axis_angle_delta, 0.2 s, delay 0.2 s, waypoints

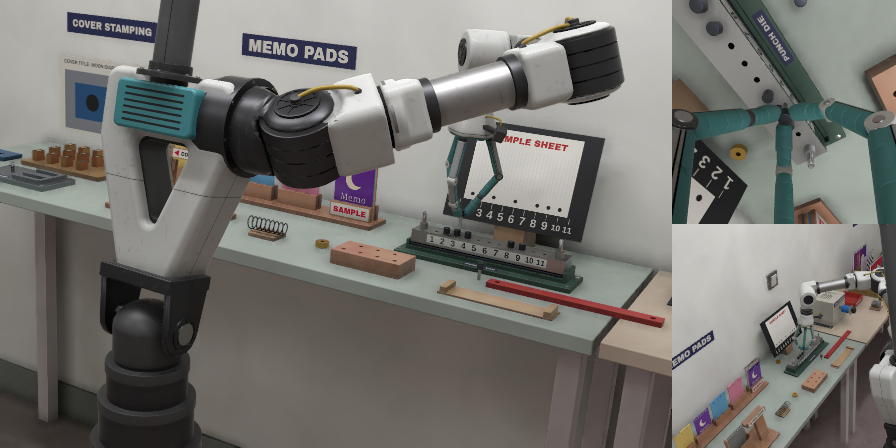R 600 -221 103, 10 6 -99, -46 89 1, 7, tips 0 -9 198, 9 6 198, -8 5 198. Base. Camera -949 -852 530, 83 48 -27, 52 -85 7

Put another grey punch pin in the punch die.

position: 1.6 -5.3 -2.0; rotation: -0.99 0.13 -0.07 0.4; gripper: 0.4; thumb: 0.0 1.3 -0.5; index: -1.8 -1.1 -0.8; middle: 1.8 -1.0 -0.8
base: 0.0 0.1 0.0
